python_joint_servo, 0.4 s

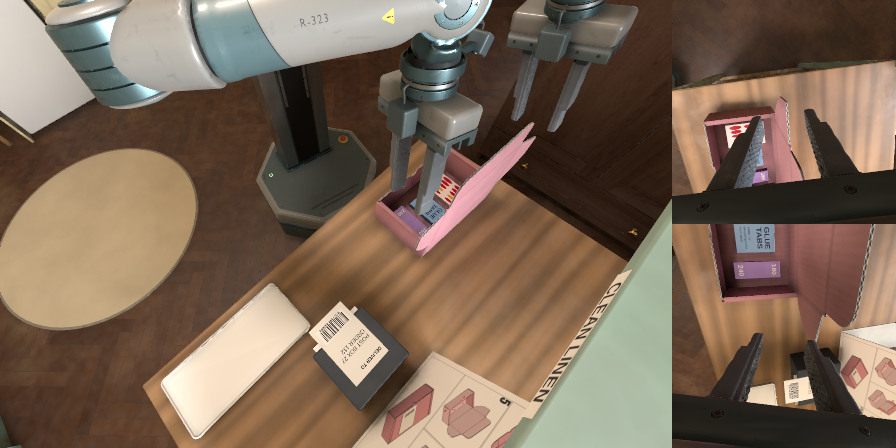R joints 108 21 -93 86 91 -96 -26, 693 -105 213, 22 -13 -97, 98 2 22, 50. L joints 111 29 -97 90 -85 92 -14, 685 162 219, 21 9 -97, 94 26 22, 50. Torso joints 638. Base. Camera 870 -313 633, -41 18 -89, 51 86 -6
right.servo_j([1.883, 0.364, -1.619, 1.502, 1.595, -1.679, -0.461])
right.gripper.move(0.050)
left.servo_j([1.945, 0.504, -1.690, 1.578, -1.475, 1.603, -0.242])
left.gripper.move(0.050)
torso.move(0.638)
base.move(0.000, 0.000, 0.000)

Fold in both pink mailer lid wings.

right.servo_j([1.875, 0.298, -1.631, 1.330, 1.554, -1.643, -0.717])
left.servo_j([1.938, 0.467, -1.691, 1.537, -1.487, 1.603, -0.336])
torso.move(0.639)
